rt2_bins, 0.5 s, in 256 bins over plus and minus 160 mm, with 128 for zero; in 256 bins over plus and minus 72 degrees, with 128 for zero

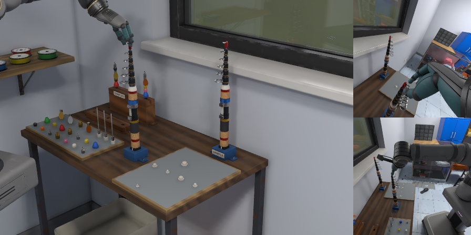R 582 -130 386, 36 -12 -93, -33 -94 0, 8, tips 13 25 104, 13 54 105, 6 36 62. Base. Camera -677 -905 748, 83 41 -38, 43 -90 -2

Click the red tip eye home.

0 127 126 128 128 128 128 230 128 128 128 128 128 128 128 128 128 128 128 128
